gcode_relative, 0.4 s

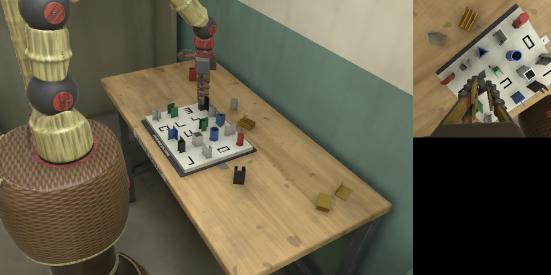R 539 175 135, 1 -1 -100, -48 -88 1, 17. Base. Camera 70 -939 876, 32 72 -61, 93 -37 4

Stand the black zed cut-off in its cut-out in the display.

G91 G1 X-14.6 Y19.0 Z-33.2 A-0.1 B0.3 C1.5 S9.1
